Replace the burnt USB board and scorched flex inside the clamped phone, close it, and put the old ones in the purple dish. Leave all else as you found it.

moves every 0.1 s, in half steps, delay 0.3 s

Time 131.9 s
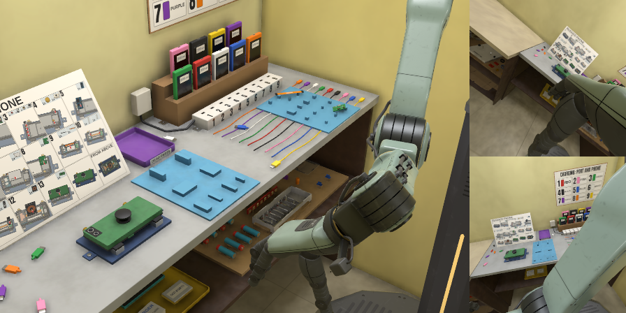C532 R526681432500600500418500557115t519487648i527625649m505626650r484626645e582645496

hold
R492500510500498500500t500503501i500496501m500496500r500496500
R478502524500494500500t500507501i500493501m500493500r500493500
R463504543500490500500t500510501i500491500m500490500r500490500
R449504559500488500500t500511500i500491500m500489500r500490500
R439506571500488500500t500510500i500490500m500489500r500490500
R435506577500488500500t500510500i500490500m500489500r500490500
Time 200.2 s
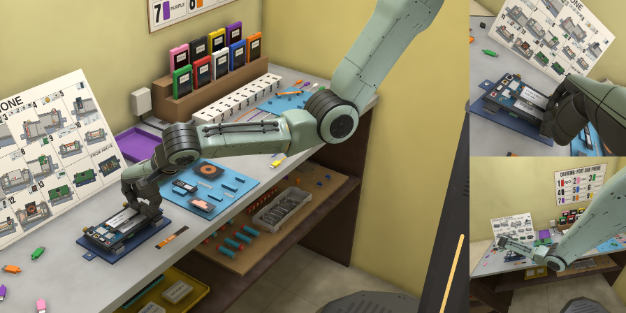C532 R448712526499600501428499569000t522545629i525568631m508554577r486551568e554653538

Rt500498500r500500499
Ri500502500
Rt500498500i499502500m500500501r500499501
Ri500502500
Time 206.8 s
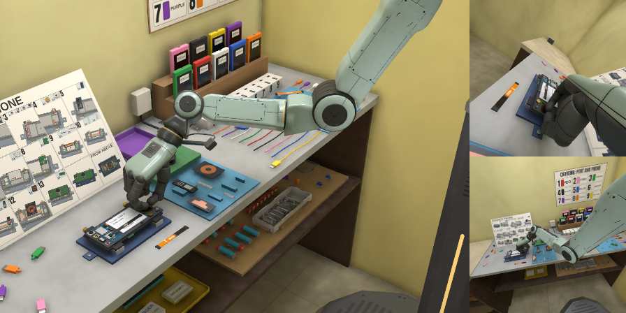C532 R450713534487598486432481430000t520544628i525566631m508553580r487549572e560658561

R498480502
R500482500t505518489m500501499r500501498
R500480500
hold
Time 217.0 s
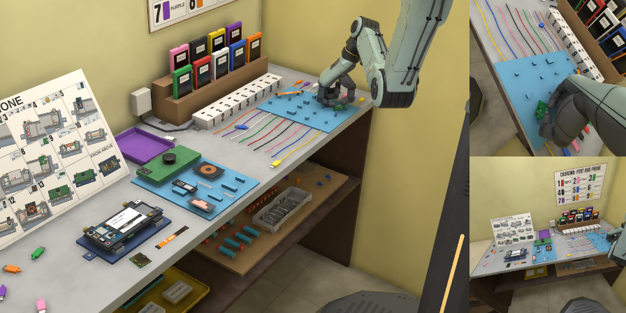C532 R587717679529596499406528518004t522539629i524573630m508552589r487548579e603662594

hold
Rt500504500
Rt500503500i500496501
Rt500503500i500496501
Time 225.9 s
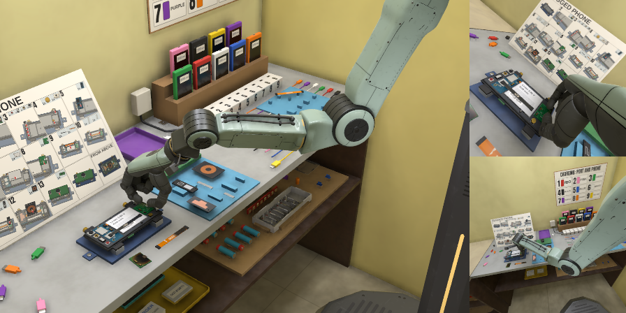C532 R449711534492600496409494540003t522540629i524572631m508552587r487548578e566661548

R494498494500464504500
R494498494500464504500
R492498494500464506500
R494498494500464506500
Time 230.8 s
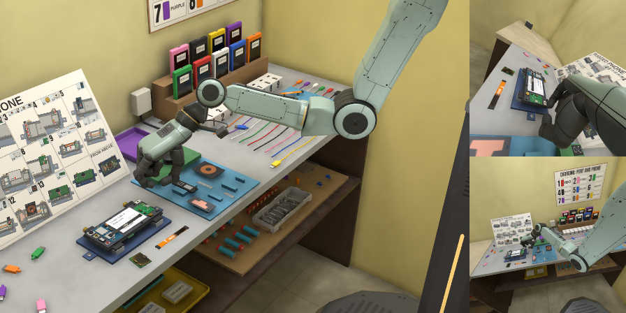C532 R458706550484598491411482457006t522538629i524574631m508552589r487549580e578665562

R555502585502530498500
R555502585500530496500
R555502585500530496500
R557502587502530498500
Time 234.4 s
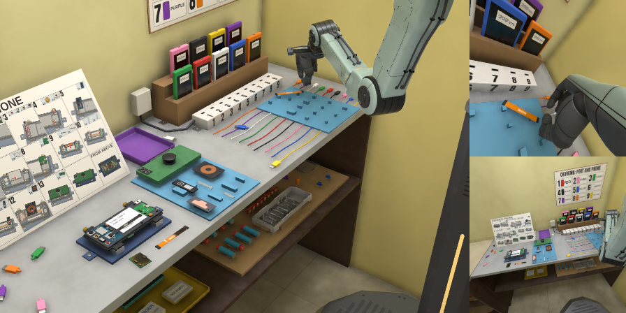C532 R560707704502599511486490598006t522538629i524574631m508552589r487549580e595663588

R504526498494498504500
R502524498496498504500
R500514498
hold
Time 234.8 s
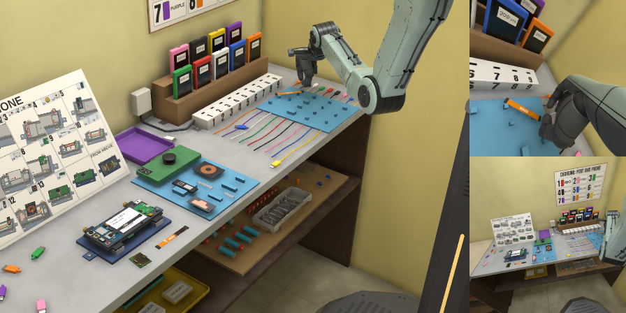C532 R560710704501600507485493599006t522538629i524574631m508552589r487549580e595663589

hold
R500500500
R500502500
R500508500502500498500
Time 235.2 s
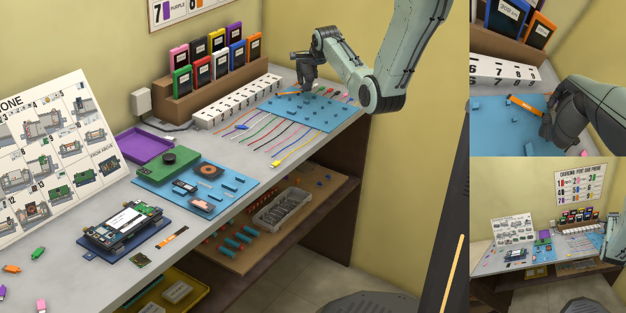C532 R560712704499600506484494599006t522538629i524574631m508552589r487549580e595663589

R500516500
R500516498502500498500
R500512498
R500510500
R500508500
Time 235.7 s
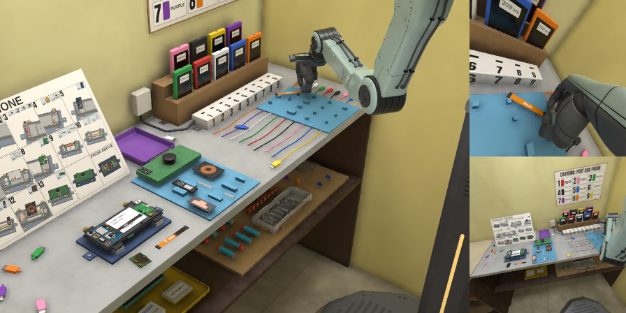C532 R560715704500600507484493599006t522538629i524574631m508552589r487549580e595663588

R500504500
hold
hold
Rt500504500i500496500
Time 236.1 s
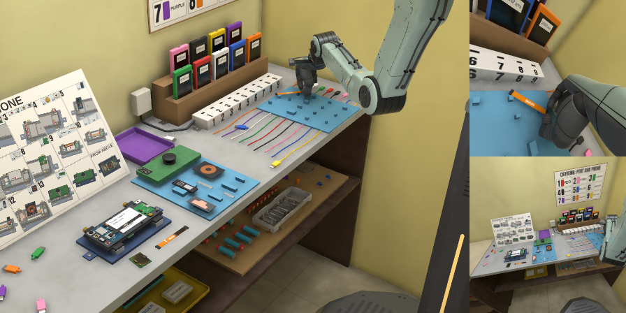C532 R560717704501600507484493599006t522538629i524574631m508552589r487549580e595663588

Rt500506500i500495500
Rt500505500i500495500
Rt500503500i501495500
Rt500498500i500499500
Rt500500498i500498498m500500499r500500499
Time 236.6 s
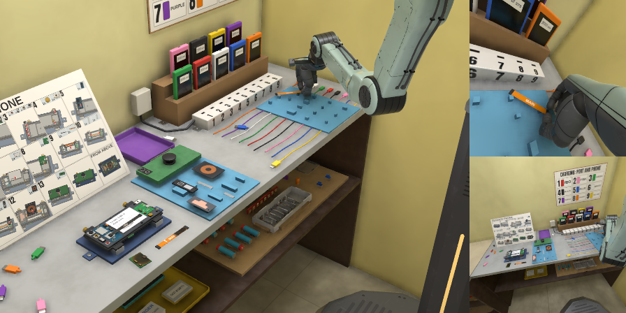C532 R560717704501600507484493599000t522543629i524570631m508552589r487549580e595663588

Rt501503497i501496497m500500497r500500497
Rt501507497i501494497m500500496r500500496
Rm500500496
Rm500500496r500500497
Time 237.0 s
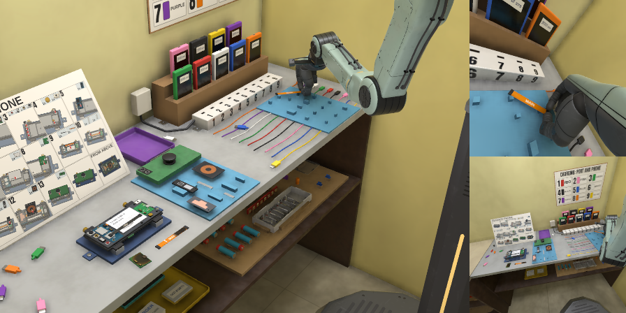C532 R560717704501600507484493599000t522542628i524568630m508552589r487549579e595663588

R500498500t500506498m500500496r500500497
R500494500i501493497m500500496r500500497
R500486500m500500496r500501497
R500482500
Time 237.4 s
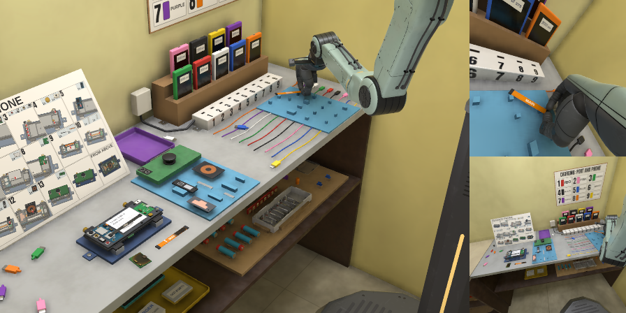C532 R560717704501600507484493599000t522543628i524569631m508552584r487549575e595663588

R500480500m500500496r500501497
R500478500
R500482500m500501498r500501497
hold
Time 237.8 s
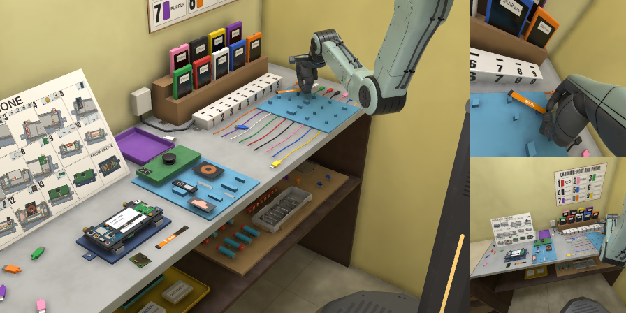C532 R560714704501600507484493599000t522542629i524568631m508553579r487550571e595663588

hold
hold
R492488488500498500500
R482476472500496500500
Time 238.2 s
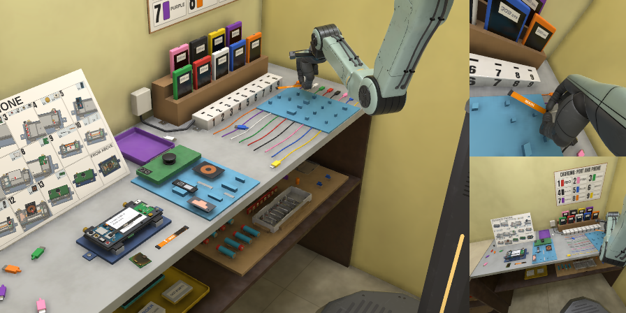C532 R560711704501600507484493599000t522542629i524568631m508553576r486551568e595663588

R465480450498492500500
R453490429498490500500
R445498417498490500500
R443500413498492500500
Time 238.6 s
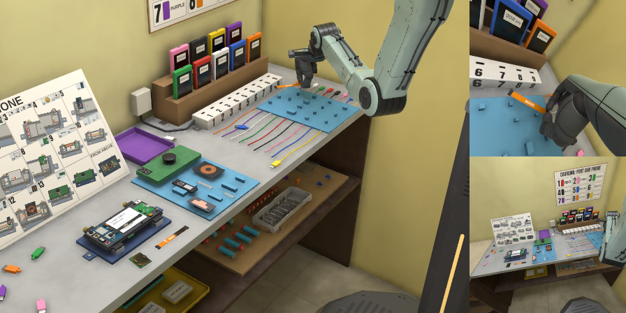C532 R557708699500600507482493598000t522542629i524568631m508553576r486551568e595665584

R443500411498492500500
R441502411498490500500
R441502411498490500500
R441500411498490500500
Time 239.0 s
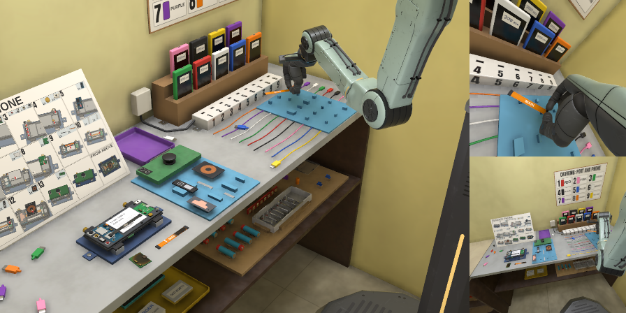C532 R545707681500600507475494597000t522542629i524568631m508553576r486551568e597667572

R441500411498490500500
R441502411496490500500
R441502413496490500500
R441502413498490500500
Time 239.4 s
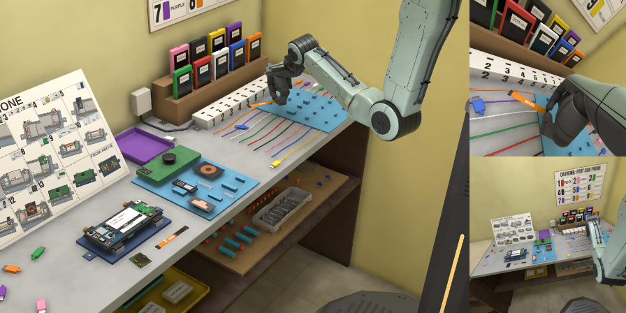C532 R532707661500600507468494595000t522542629i524568631m508553576r486551568e600668563

R441500411498490500500
R441500411496490500500
R441500411496490500500
R441500411498490500500
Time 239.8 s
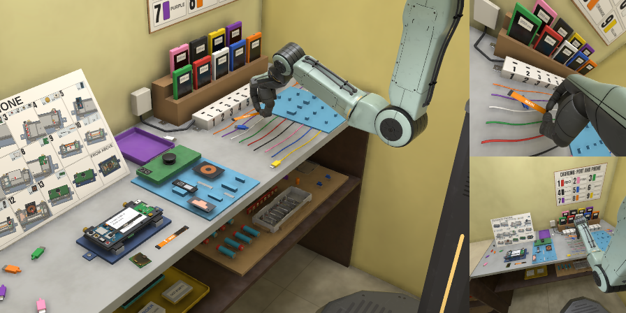C532 R519707641500600506461495592000t522542629i524568631m508553576r486551568e602669560

R439500413498490500500
R441502413496490500500
R441500411496490500500
R439500411496490500500
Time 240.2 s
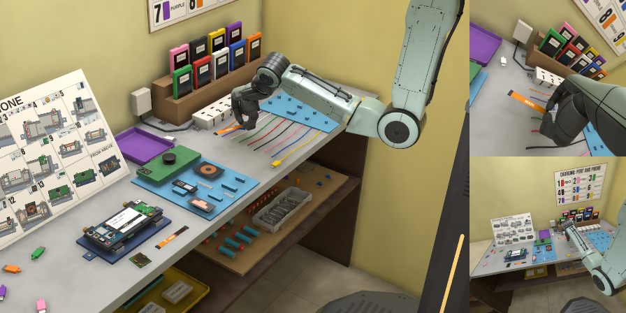C532 R506707621501600505454495589000t522542629i524568631m508553576r486551568e600668560

R439500411496492500500
R439500411498490500500
R441500413498490500500
R441500411496490500500
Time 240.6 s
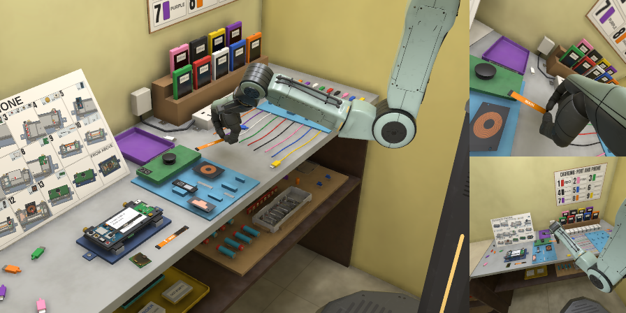C532 R493707600501600504448497586000t522542629i524568631m508553576r486551568e594668560

R441500411496490500500
R441498413498490500500
R441498413498490500500
R441500411496490500500
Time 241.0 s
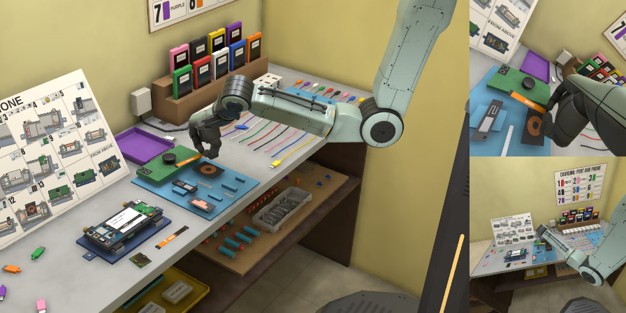C532 R479707580501600503442498582000t522542629i524568631m508553576r486551568e583666557

R441500411496490500500
R441498411498490502500
R443498413498490502500
R443500413498490500500
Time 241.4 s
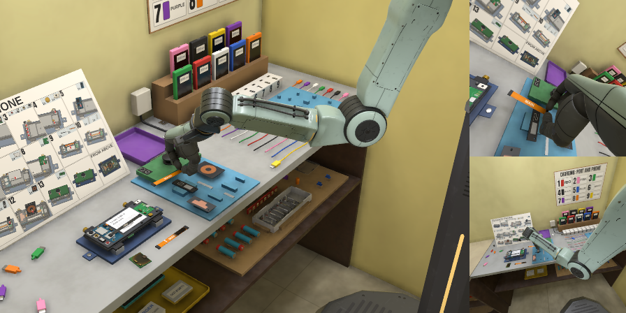C532 R466707560501600502436499577000t522542629i524568631m508553576r486551568e570662552

R447502419498492500500
R453506429498492500500
R467512452498492500500
R482516474
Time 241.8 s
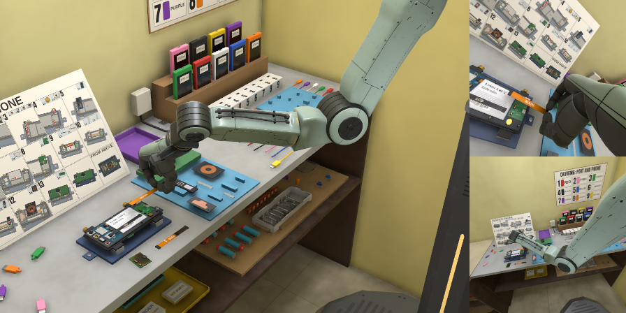C532 R453707541501600502431499572000t522542629i524568631m508553576r486551568e558656544

R494512490498498502500
hold
hold
hold
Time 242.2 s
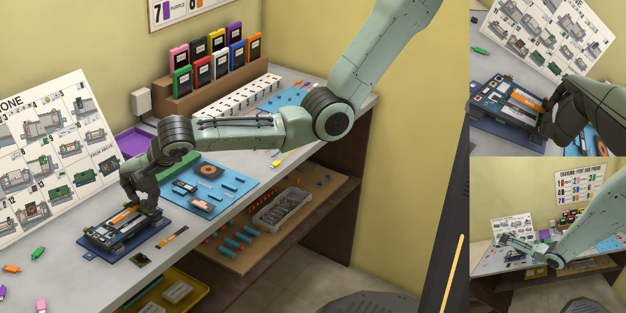C532 R447710531502600502428500569000t522542629i524568631m508553576r486551568e553652540

R500504500
R500508500
R500508500
R500508500500500502500t501505498i501496498r500501500
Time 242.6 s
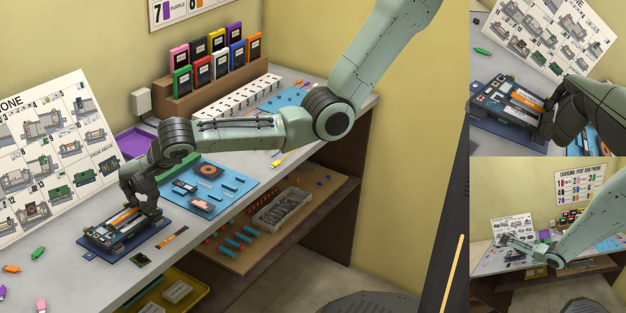C532 R447710531501600501428500569000t522542629i524568631m508553576r486551568e553653540

Rt500502499i500498499
Rt500499500i500501500r500499500
Rr500499500
Rt500498500i500502500
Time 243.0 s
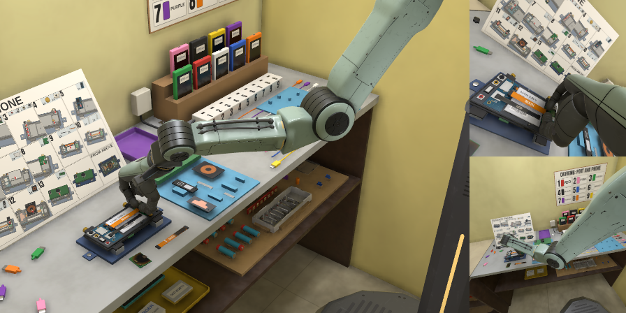C532 R447713531500600501428499569000t522542629i524568631m508553576r486551568e553653540

Rt500497500i499504500m500499504r500499504
Rt500498500m500499508r500499506
Rm500498509r500499507
Rm499500507r500499507
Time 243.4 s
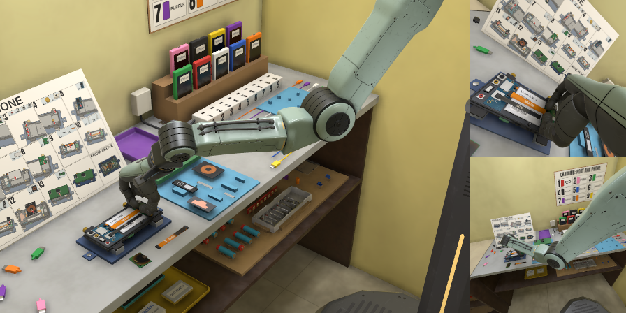C532 R447712531500600501428499569001t522541629i524570631m508553577r487550568e553653540

R500492500m499501505r500499505
R500486500m500500503r500500504
R490488494502500502500i500500499m500500502r500500502
R478496486504502504500
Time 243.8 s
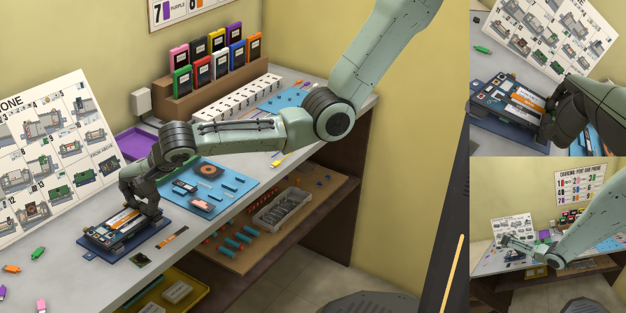C532 R447712531500600501428499569004t522539629i524573631m508552587r487549577e553653540

R468498480504502506500t500501500
R462496479502502506500
R466496480502502506500
R474498484502502506500
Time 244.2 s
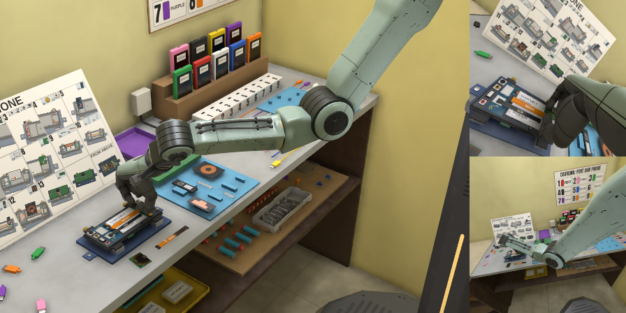C532 R444710529498600503428497570004t522539629i524573630m508552589r487548580e549650538

R488498490502502504500
hold
R500500500
hold
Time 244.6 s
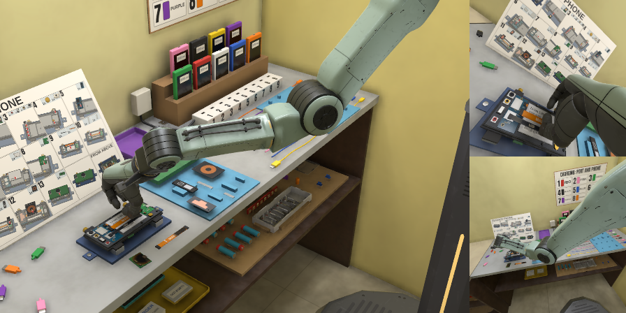C532 R437710525494600505430493571003t522540629i524573630m508552589r487548580e544645534

R500502502
R500510502
R500520500500500498500
R502522500
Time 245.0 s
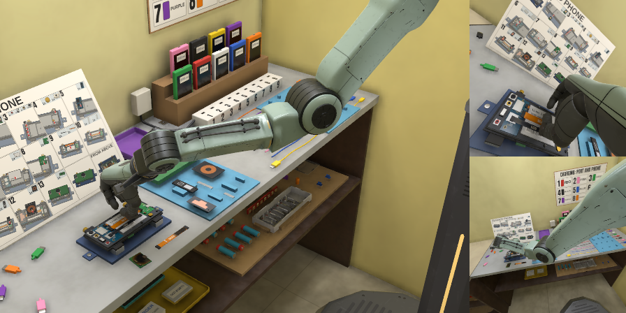C532 R436710525494600505430492571003t522540629i524573630m508552589r487548580e544645534

R504518498
R504524498t501499501
R504528498
R504528500t501496503
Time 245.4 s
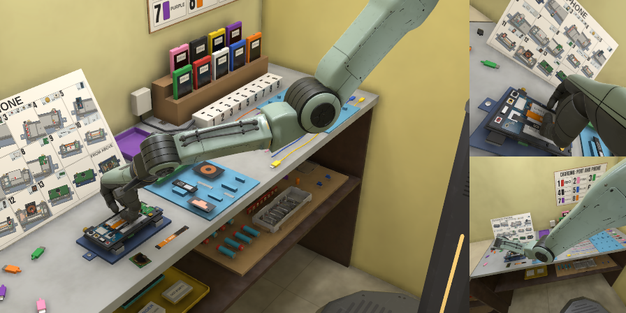C532 R437713525495600505430493571001t522542627i524573630m508552589r487548580e543644534

Rt502496505
Rt502495505
R502524502t502495506i500499501
R502518502t503494506
R500510504t503493507
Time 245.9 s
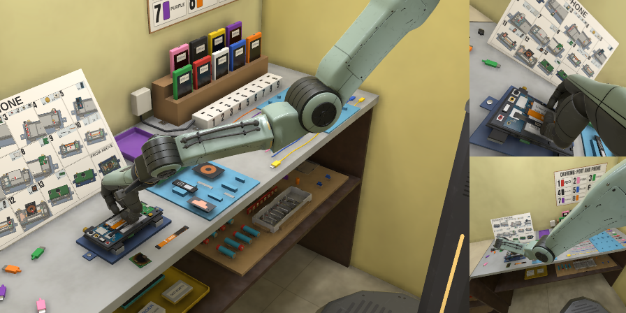C532 R437713524494600505430492571001t521543625i524573630m508552589r487548580e543644534

R498504506i500500501
R498498504t503493506
R500492500
R502486498i500500499
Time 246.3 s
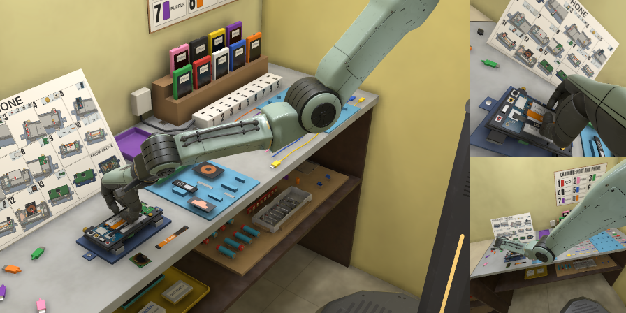C532 R436712525495600505430493571003t522540629i524573631m508552589r487548580e543645534

R502488498t500498500
Rt498503497
Rt498504496
Rt498504497
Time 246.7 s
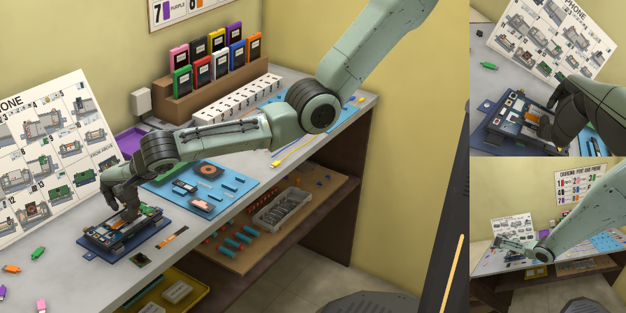C532 R436710525495600505430493571008t525535633i524573631m508552589r487548580e544645534

R500498500i500499500
R508490500500498502500t499504499i500497500
R518482502500496502500t501505498i501495498m500500499r500500499
R536486502502494502500t501500500i500499500m500500501r500500501
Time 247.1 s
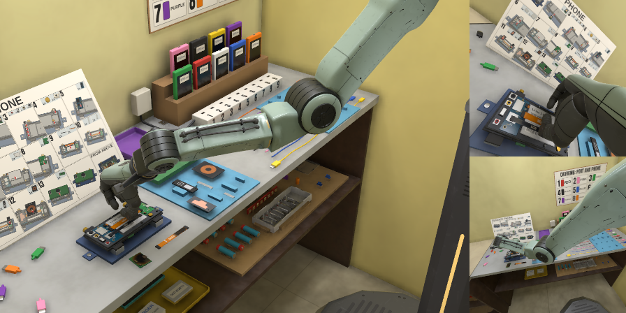C532 R436710525495600505430493571004t522539629i524573630m508552589r487548580e544645534

R548494501502492502500t500499500i500500501r500500501
R544506501t500507497i501493497m500500499r500500498
R530510500500498500500t499500500i500499500m500501500r500500499
R514510500t500502499i500498499
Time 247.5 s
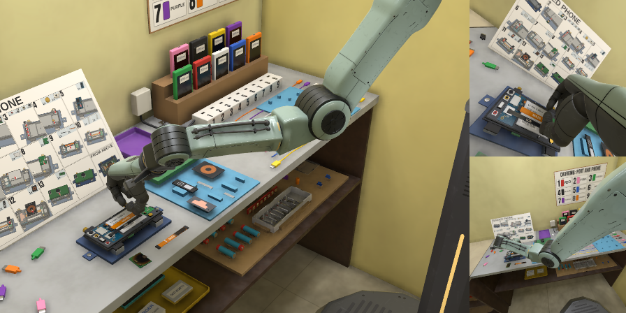C532 R444707525493600506427491568001t523541628i524570630m508552589r487548580e553652537

R504504500t500497502i499504502r500500501
Rr500500501
hold
R500502500
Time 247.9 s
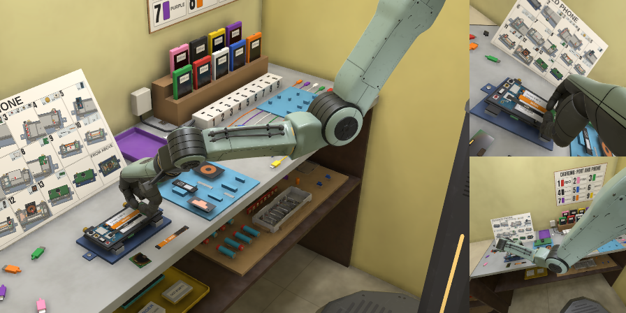C532 R448709525492600506426491567000t522544627i525568629m508553589r487548579e557654538

R500510500502498500500
R500516498
R502516498
R500512500
R500510502
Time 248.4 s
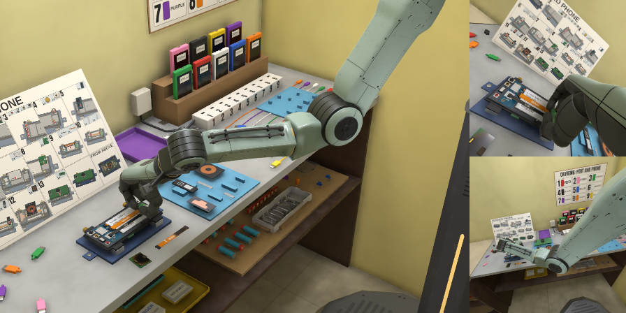C532 R448711525493600507426490566000t522543628i524570630m508553589r487548580e557654538

R500508500
hold
hold
Rt500501500i500499500
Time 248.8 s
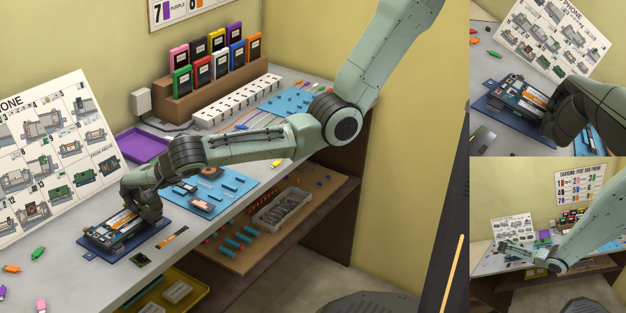C532 R448713525493600507426490566000t522543628i524570630m508553589r487548580e557654538

Rt500504501i500495501
hold
Rt500504500i500495500
Rt500501499i500498499
Rt501503497i501496497m500500497r500500497
Rt501504497m500500496r500500496
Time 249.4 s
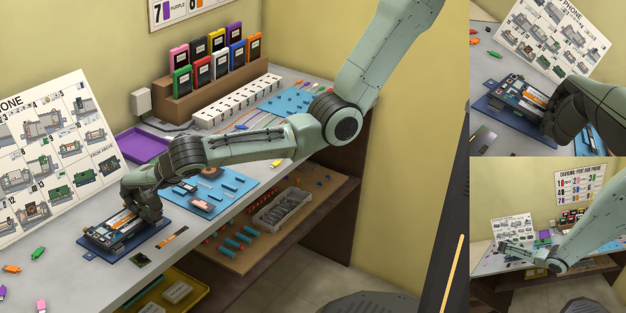C532 R448712525492599507426490566000t522545629i524567632m508553589r487548580e557654538

R502500500i501495497
R502496500t501505498m500500496r500500497
R500490500m500500496r500500497
R500486500
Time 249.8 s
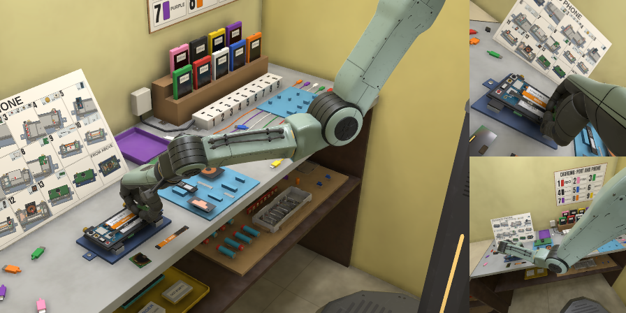C532 R448713525492599507426490566000t522545628i525567631m508553586r487548577e557655538

R500486500m500500496r500501497
R500488502i501496498r500501497
R500492500t500503498i500498499m500500497r500501497
Rt500503499m500500499r500501499
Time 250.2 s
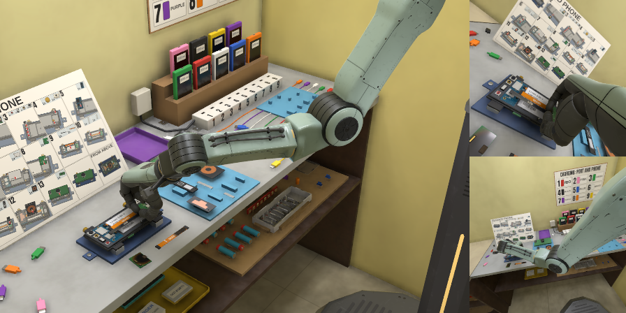C532 R448711525493600507426490566000t522544629i525567631m508553582r487549573e557655538

R500500500m500500501r500500501
Rm500500502r500500502
R500498502
R504490508498502494500
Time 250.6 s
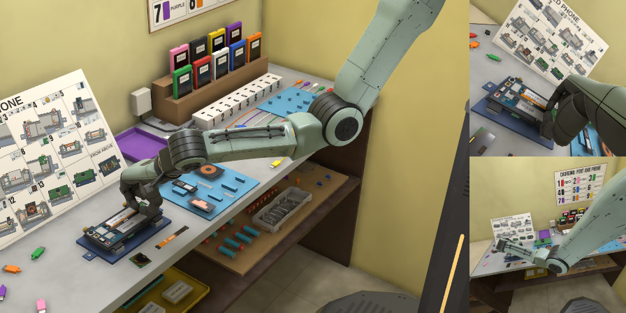C532 R448709525493600507426490566000t522545629i525567631m508553579r487550570e557655538

R508488514496504488500
R508502516496506486500m500500502r500500501
R506518514498504490500
R502514508498502494500
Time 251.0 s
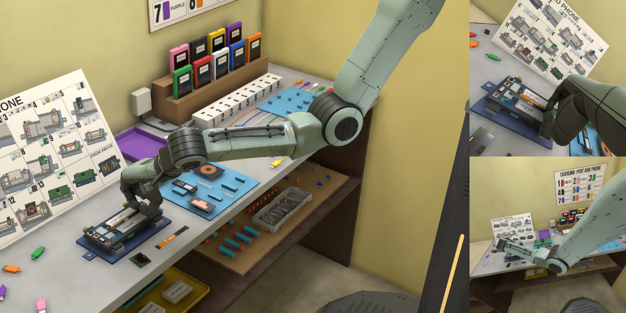C532 R448708526494600506426492567000t522545629i525567631m508553580r487550572e557654538

hold
hold
hold
R502506498498502496500
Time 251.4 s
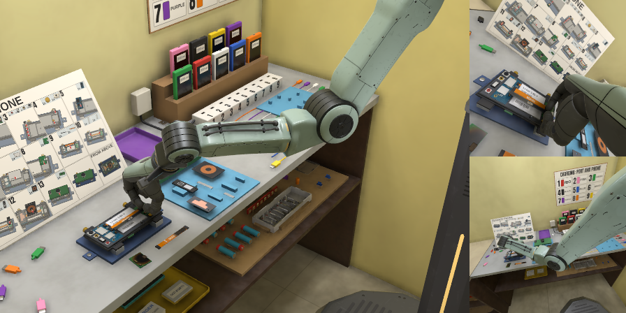C532 R450710529502600504428499569000t522545629i525567631m508553582r487550573e554653539

R502510498496504492500
R500510500496502494500
R500510502
Rt500501500i500499500
